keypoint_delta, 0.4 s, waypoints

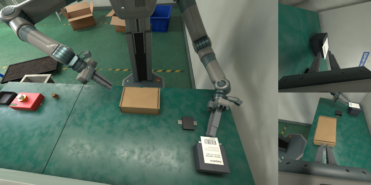R -213 544 443, 57 82 -7, -11 0 -99, 12. L 291 637 189, -41 26 -87, -3 -96 -27, 30. Base. Camera 1521, -7 81 58, 100 8 0

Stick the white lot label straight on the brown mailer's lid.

R500500501 L493497484500510502500489496 B500500500
